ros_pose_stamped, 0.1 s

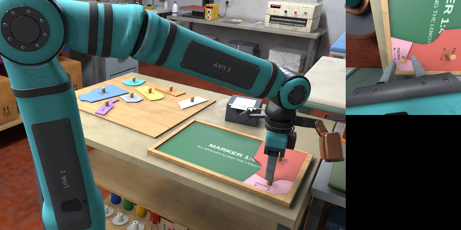R 330 -359 859, 0 0 -100, 100 3 0, 42. Camera -429 -352 1322, 86 30 -41, 35 -94 5
pose: {position: {x: 0.3302, y: -0.3589, z: 0.8594}, orientation: {x: 0.696, y: 0.718, z: -0.001, w: 0.001}}
gripper: {position: 0.0424}

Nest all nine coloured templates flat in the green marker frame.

pose: {position: {x: 0.3543, y: -0.3144, z: 0.8747}, orientation: {x: 0.691, y: 0.723, z: 0.001, w: -0.001}}
